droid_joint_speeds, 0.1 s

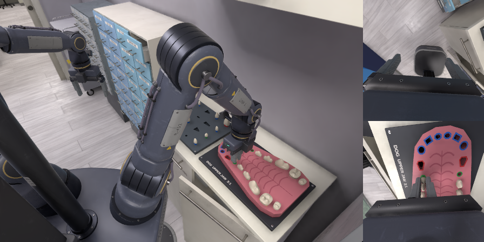R joints 11 4 -42 118 -14 43 -86, 237 -472 843, 0 0 -100, 67 -74 0, 12. L joints -22 24 -5 93 -18 70 25, 456 134 955, 0 0 -100, 0 -100 0, 110. Torso joints 428. Base. Camera -257 -352 1454, 74 11 -66, 11 -99 -4

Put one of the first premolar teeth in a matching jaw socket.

[0.04, 0.08, 0.00, 0.02, 0.07, -0.09, -0.06, 1.00, 0.00, 0.00, 0.00, 0.00, 0.00, 0.00, 0.00, 0.00, 0.000, 0.000, 0.000, 0.00]
